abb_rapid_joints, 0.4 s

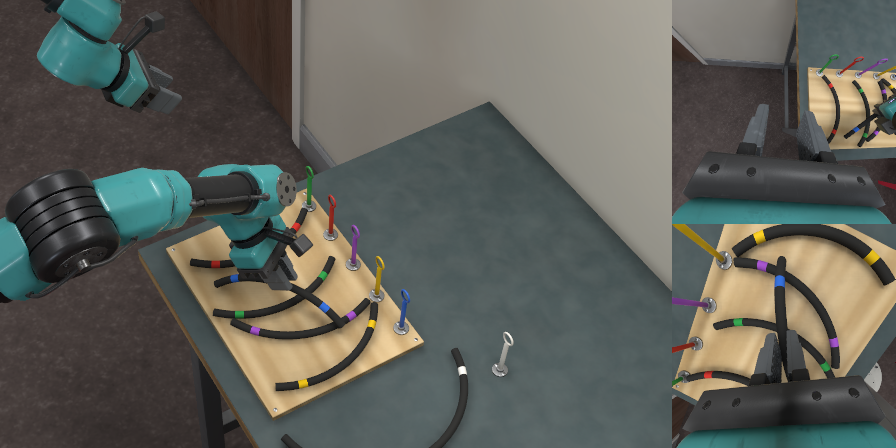R joints -16 56 78 121 -50 92, 716 -40 880, 37 -29 -88, -62 -79 0, 11. L joints -4 18 114 93 -23 81, 590 252 1044, 70 10 -70, 14 -99 0, 38. Camera 480 -1092 2328, 19 61 -77, 97 -26 3
T_ROB_R: MoveAbsJ [-16.5,55.8,77.9,120.8,-49.9,91.9], vmax, fine, tool0;
T_ROB_R: g_MoveTo 10.9;
T_ROB_L: MoveAbsJ [-4.2,17.6,113.8,92.9,-22.8,80.7], vmax, fine, tool0;
T_ROB_L: g_MoveTo 37.6;

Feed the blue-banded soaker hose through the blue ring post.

T_ROB_R: MoveAbsJ [-16.3,54.3,79.7,119.1,-48.4,90.9], vmax, fine, tool0;
T_ROB_R: g_MoveTo 0.1;
T_ROB_L: MoveAbsJ [-4.2,17.6,113.9,92.8,-22.8,80.8], vmax, fine, tool0;
